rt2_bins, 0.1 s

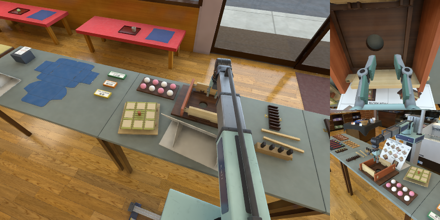R 786 142 132, 0 1 -100, -1 -100 -1, 38. Base. Camera 25 195 886, 57 20 -79, 33 -94 0

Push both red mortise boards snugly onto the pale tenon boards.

0 128 110 127 128 128 128 155 128 128 128
